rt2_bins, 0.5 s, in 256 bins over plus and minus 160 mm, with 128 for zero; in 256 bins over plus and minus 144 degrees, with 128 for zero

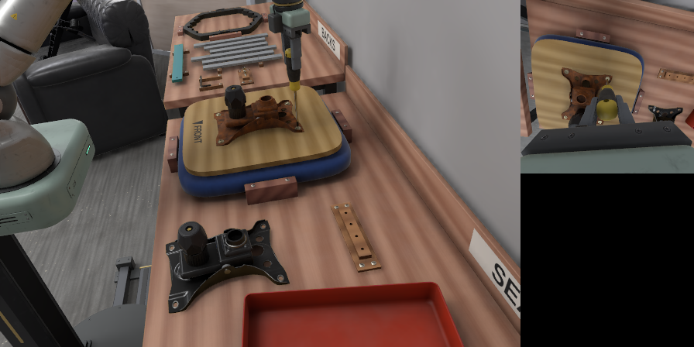R 648 160 261, 0 0 -100, 25 -97 0, 31. Base. Camera 492 -770 624, 4 81 -58, 99 -13 -11

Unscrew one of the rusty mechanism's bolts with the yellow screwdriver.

0 128 127 124 128 128 173 205 128 128 128
